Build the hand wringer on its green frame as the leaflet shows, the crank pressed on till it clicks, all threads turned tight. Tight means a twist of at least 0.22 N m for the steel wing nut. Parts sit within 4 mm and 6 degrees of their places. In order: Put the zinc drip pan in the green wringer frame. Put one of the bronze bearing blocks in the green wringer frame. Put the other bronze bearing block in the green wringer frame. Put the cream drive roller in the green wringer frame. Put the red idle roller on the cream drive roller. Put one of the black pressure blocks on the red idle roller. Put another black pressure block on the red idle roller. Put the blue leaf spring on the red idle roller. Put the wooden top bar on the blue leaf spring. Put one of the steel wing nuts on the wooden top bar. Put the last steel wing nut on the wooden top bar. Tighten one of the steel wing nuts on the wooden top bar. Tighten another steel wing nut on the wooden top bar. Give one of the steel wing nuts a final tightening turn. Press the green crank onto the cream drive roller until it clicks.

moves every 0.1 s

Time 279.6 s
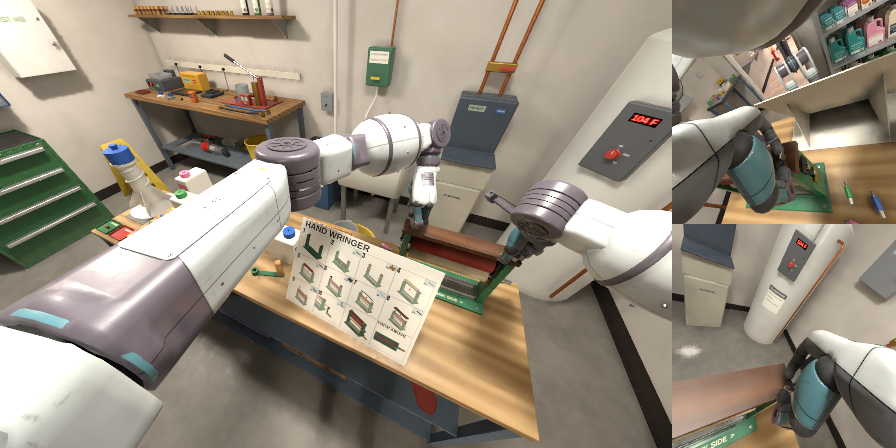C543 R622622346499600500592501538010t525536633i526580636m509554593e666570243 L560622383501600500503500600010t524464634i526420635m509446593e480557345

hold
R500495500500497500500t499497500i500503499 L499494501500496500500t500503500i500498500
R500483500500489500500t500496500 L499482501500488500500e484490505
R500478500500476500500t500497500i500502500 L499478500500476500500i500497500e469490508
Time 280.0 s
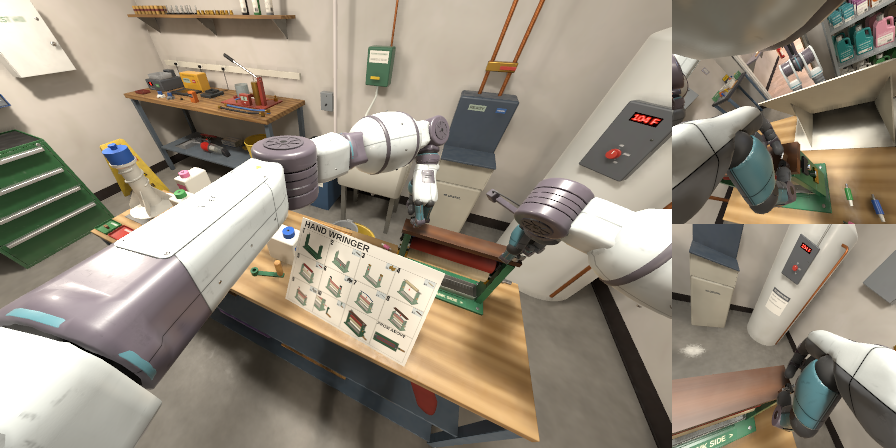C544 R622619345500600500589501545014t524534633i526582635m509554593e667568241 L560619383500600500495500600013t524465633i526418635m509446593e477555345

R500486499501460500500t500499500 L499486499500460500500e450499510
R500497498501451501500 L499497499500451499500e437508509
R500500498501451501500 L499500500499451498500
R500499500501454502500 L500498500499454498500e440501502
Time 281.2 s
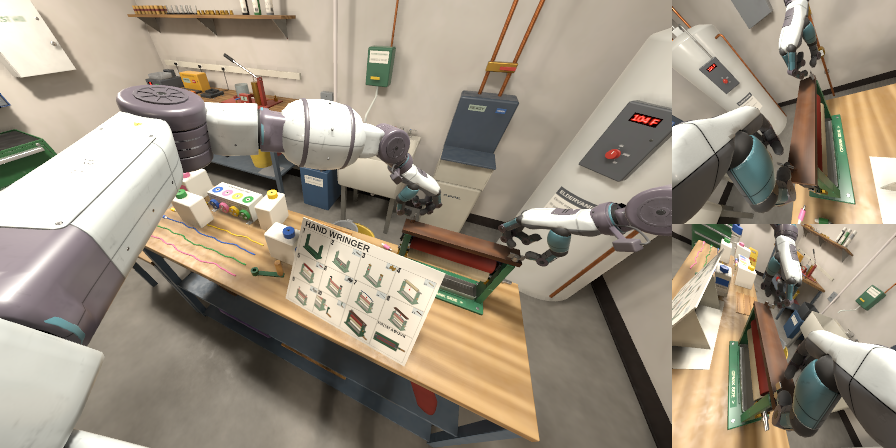C544 R623615346501600501446500584011t524536633i526581635m509555593e673554218 L560615384500600500401500484011t524464633i526419635m509446593e431536348

R501501500500474501500t500499500i500500501 L500500499500474499500i500501500
R500500500500474501500t500503499i500496499m500500499 L500500499500474500500t501497499i501505499m500500497e501486499
R500500500499474500500t500499501i500499500m500500499e497509522 L500499499500473500500t500501500i500501500m500500499e498507500
R500501501499470500500t500500501m499500500 L500501500500470500500t500499500i500501500e498527502
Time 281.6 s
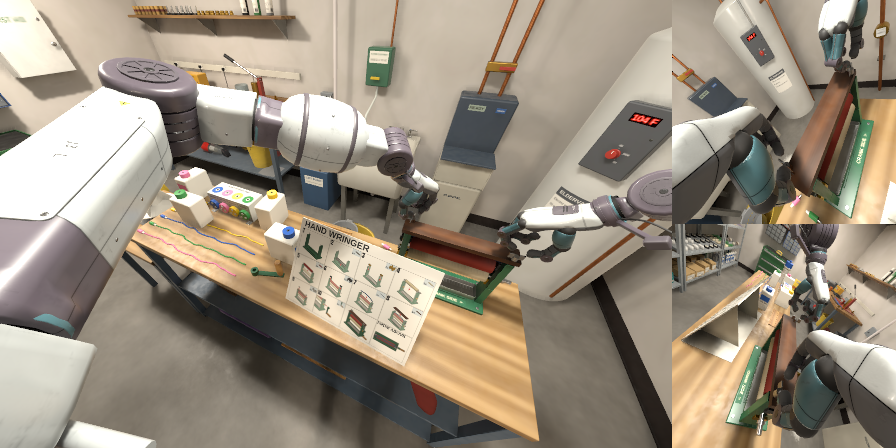C543 R623615346500600501417499556010t524536632i526578635m509554592e671558225 L560616383500600499415500447009t525464632i526422634m509446591e430531348

R500500502499464500500t500500501m500500501 L500499501501465500500i500498501m500500502e502542503
R500502502499460500500i500501500 L500501501501460500500m500500501e512546503
R501501502499455499500 L501500501501454500500i500499500
R501499501499450499500 L502498500501449501500
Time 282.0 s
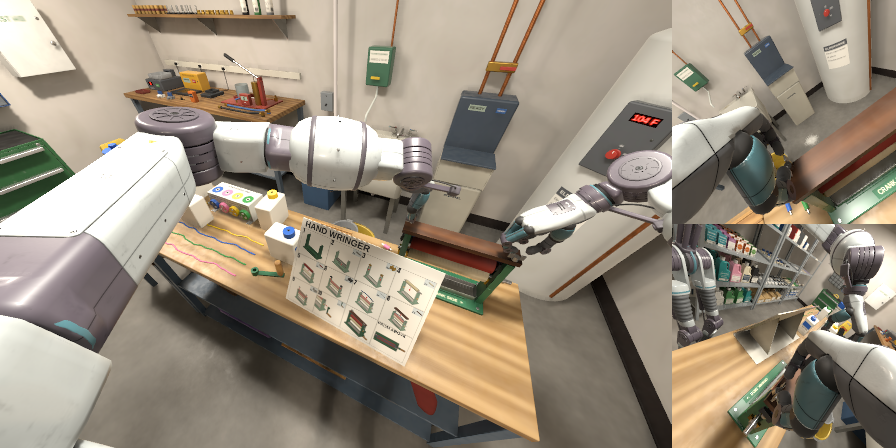C544 R623615346499600501400499500011t524536633i526580635m509554593e668564241 L560615383502600499459500409010t524464633i526420635m509446593e435546348

R500501500499447499500e482511554 L501501499500446501500e551505503
R500502501499446499500 L501502499500446501500
R500509501499461498500 L500509499500461502500
R499521501 L500522499
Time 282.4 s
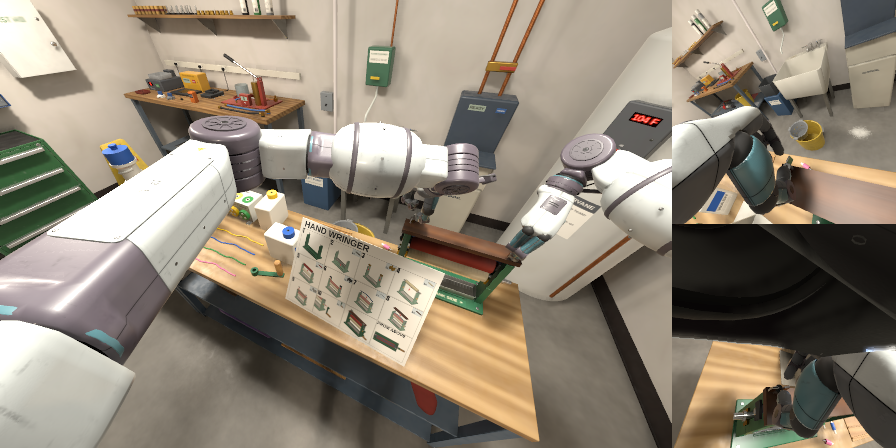C544 R622617346498600501424499434011t524536633i526580635m509554593e660569259 L560617383502600500529499404010t524464633i526420635m509446593e453550349

R499521499498512498500 L499521499500512502500e494505500
R499509499499536499500e511497473 L499509499501536501500e468492501
R500499498500548499500e517489457 L498498499501548500500e453488500
R500498497500552500500 L498499497500552500500
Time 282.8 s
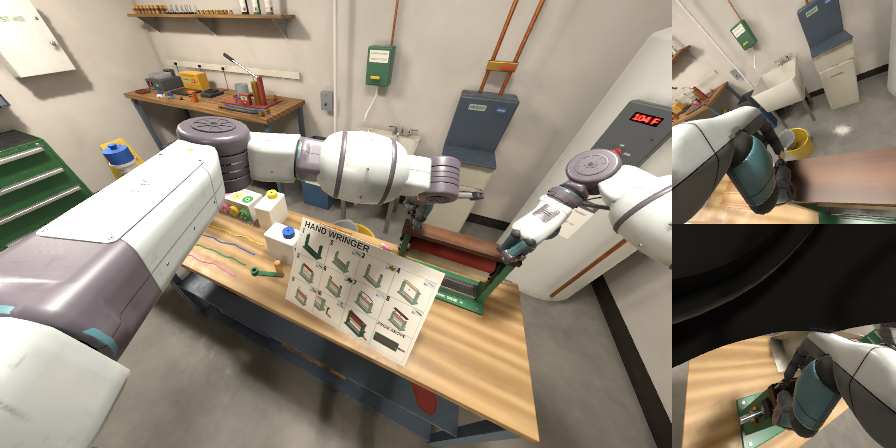C544 R623622346500600500405500470011t524536633i526580635m509554593e664568251 L560622384500600501489501401011t524464633i526419635m509446593e444550349

R500500498500550501500 L499500498500550500500e458496498
R501500499501545501500 L500500500500545499500
R501500499501541501500 L500500500499541499500i500503499e474495497
R500499499501537501500 L500499499499537499500
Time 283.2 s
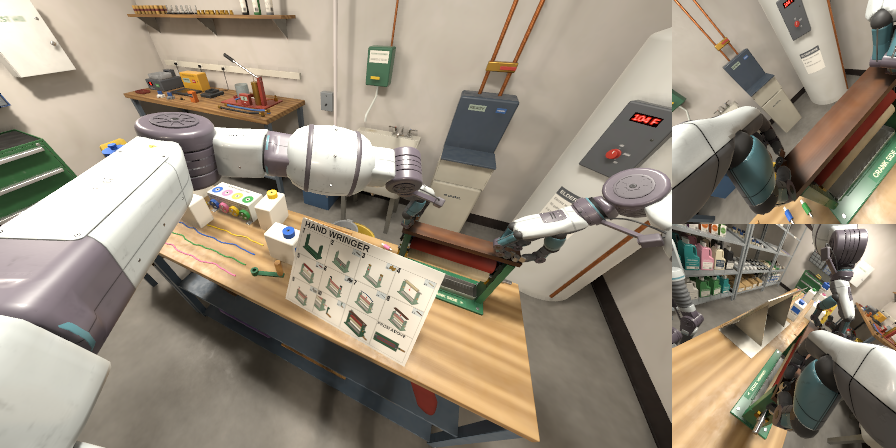C544 R623622346500600499407501537011t523535634i526580635m509554593e670563232 L560623383499600501429500430011t524464633i526419635m509446593e430547348

R499499498501533500500 L499498499499533499500
R498499498501531500500 L499499499499531499500
R499499499501531500500t502502499 L500498500499530498500i500502500
R499500499501530500500 L500499500499530499500e503512500
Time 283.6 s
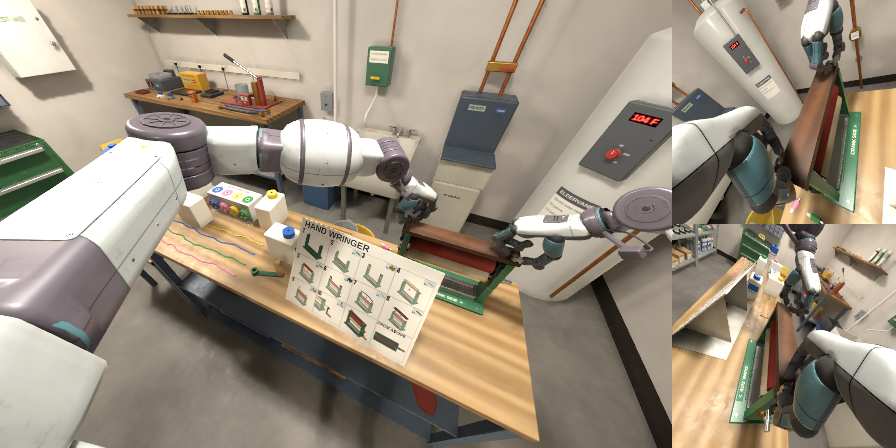C544 R623622346500600499434501575011t523536634i526580635m509554593e672557221 L560622383500600501405500470011t524464633i526419635m509446593e428548348

R498499499501530500500 L500500500499530499500e508511501
R499499499501530500500 L500499500500530500500i500502499
R498499499501531500500 L500499499500530500500
R498499499501532500500 L500499499500531500500e522517500
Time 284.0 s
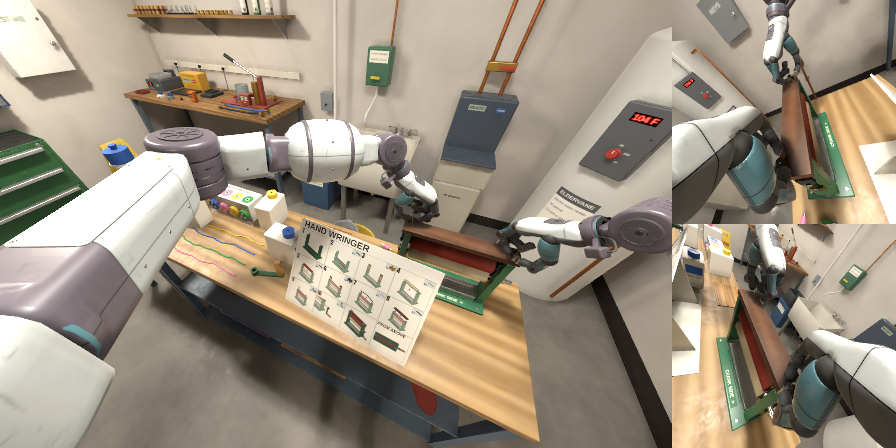C544 R623622345499600499473501596010t524536633i526580635m509554593e672554216 L560622383500600501401500515010t524464633i526420636m509446593e433555348

R498499500501532499500t502501500 L499500500500532500500
R498499500500535499500 L500500500500535500500
R498499500500538499500 L500502500500537501500e541507501
R499498501501541499500 L500501501501540501500
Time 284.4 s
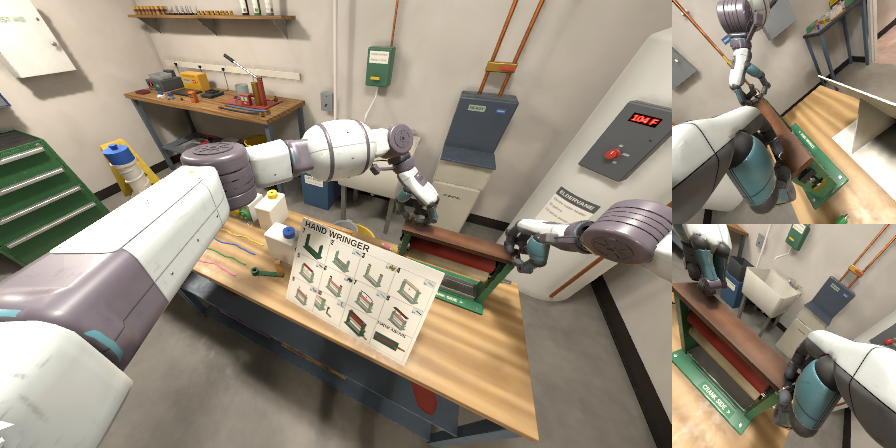C543 R623622345499600499524501597010t524537633i526580635m509554593e672557219 L560622383501600500421501562010t524464633i526420635m509446593e447561348

R498499502500546499500 L500500501501545501500e558495498
R498499502500550499500 L500500501501550502500
R499498502500552498500e486531553 L500500501501552502500
R499499501499544498500 L500501501501543502500
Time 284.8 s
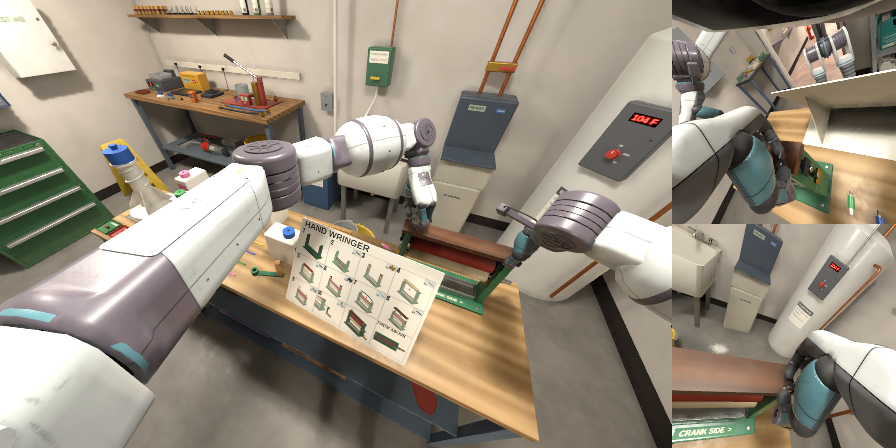C543 R622622345498600501582501557010t525536633i526580635m509554593e668568235 L560622383502600500482501598010t524464633i526420635m509446593e472559346

R498498501499524498500 L499499501501523502500
R499499501499508498500 L499499501501507502500
Lt499500501
hold
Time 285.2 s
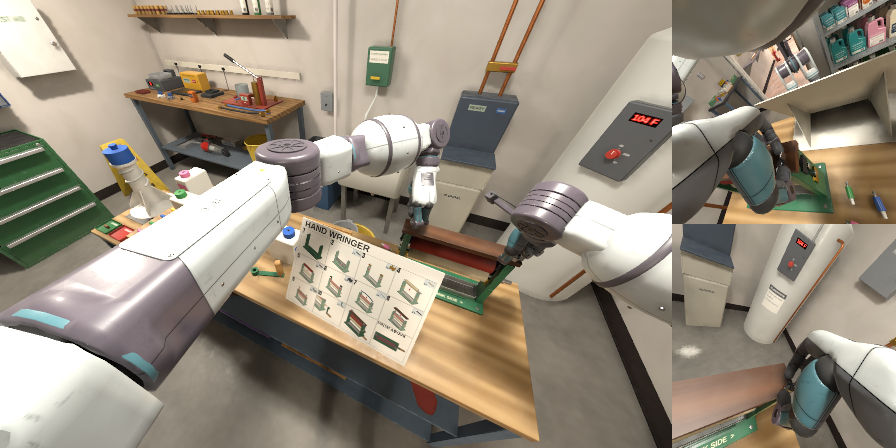C543 R622622346500600500592500538010t525536633i526580635m509554593e666572243 L561622383501600500503500600010t524464633i526420635m509446593e480558345

R500495501500497500500t500497500i500503500 L499496501501497501500t500503500i500498499
R500484501500490500500 L499484501500489501500i499497500e486490505
R500477500500478500500t499496500 L499478501500477500500e472490508
R500485498500461500500t499498500 L499485500500461499500i500498500e452499509
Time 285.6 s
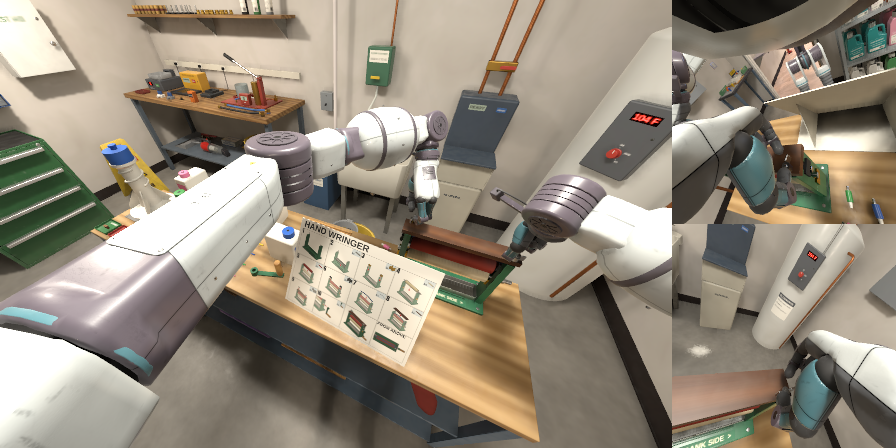C544 R622616346500600500585500553014t525534633i526583635m509554593e667568238 L560616383500600501485499599014t524466633i526418635m509446593e473554346

R499496498500451501500 L499496498500451499500i500499500e438507509
R500500498501451501500 L498500499499451499500e436507507
R501500499501454502500t500501500 L499500500499454498500
R502500500501458502500 L500500501499458498500e448499501
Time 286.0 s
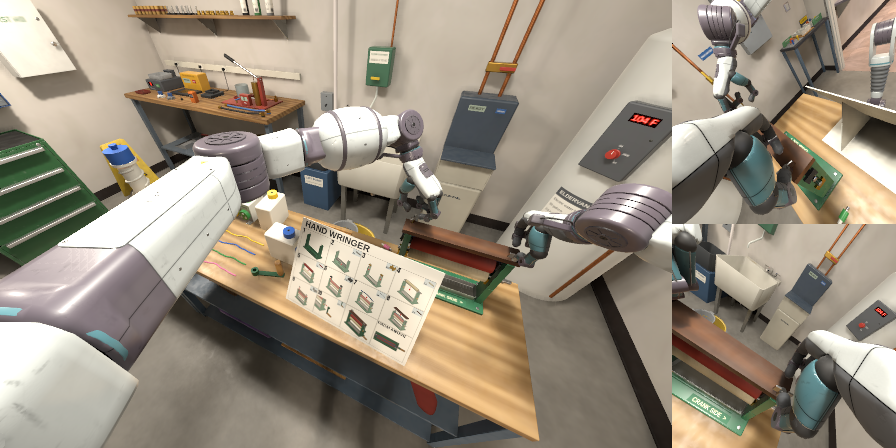C543 R622615345501600498529501596015t524533633i526583635m509554593e672557221 L560616383499600501425499566015t524467633i526417635m509446593e449556349

R502500501501463502500 L501499500500463498500e457489499
R502500500501466502500 L500500500500466498500e464480499
R501500500501468502500t500503500i500497500 L500500499500467498500t500497500i500503500e470472499
R501500501501470502500t500503499i500497499m500500499 L499501499500469499500t500497499i500503499m500500499e477469499
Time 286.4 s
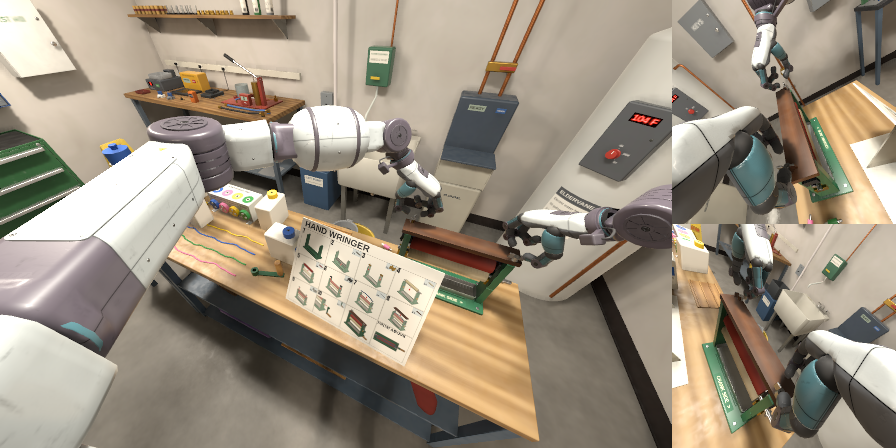C543 R623615345501600499477501597014t524534633i526583635m509554593e673553216 L560616383499600500402499518014t524466633i526417635m509446593e434548349

R501500501501471502500t500501500i500499500m499500500 L499500500500471499500t500499500i500501500m500499500
R501500501500471501500i500498499m499500500 L500501500500471499500i500501500e490467497
R500500501500472501500t500504498i501495498m500500497 L500501500500472499500t500495498i501506498m500500498
R500500501500473501500t500499500i499500500m501500500 L500499500501473499500t500501500i500500501m500501500
